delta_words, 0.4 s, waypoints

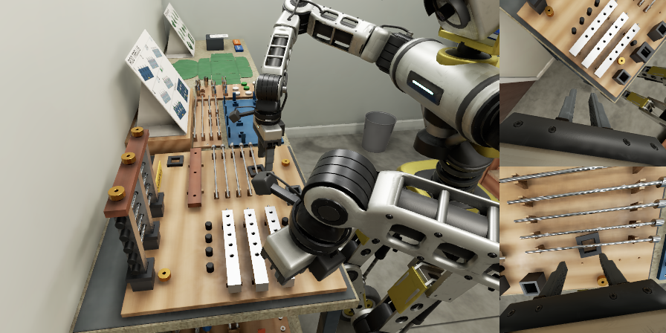R 40 500 753, -3 100 -1, -24 1 97, 60. L 59 399 306, -14 95 27, 83 -4 56, 24. Base. Camera 1419, 0 57 82, 100 1 0

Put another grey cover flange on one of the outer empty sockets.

R left 7 down 3 away 18 tipaway 1 ccw 1 tipright 1 L right 0 B500500500
